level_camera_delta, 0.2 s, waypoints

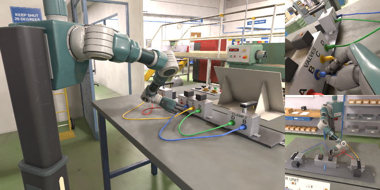R 233 363 1058, 83 43 36, 39 2 -92, 1, tips 15 34 125, 23 49 125, 6 51 126, -10 40 63, -21 40 57. Base. Camera 415, -1 26 97, 100 2 0

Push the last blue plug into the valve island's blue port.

R510500506500500500499t502514496i499496498m499492497r500500500l500500500 B500500500
